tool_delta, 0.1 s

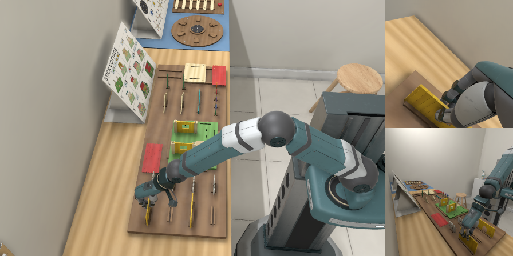R -153 1175 632, 0 100 0, -100 0 6, 2, tips 15 36 125, 22 52 126, 4 53 126. Base. Camera 1258, 1 76 65, 100 -1 0

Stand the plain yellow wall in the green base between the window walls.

R500499484500500500498t501510496i499495497m500498498
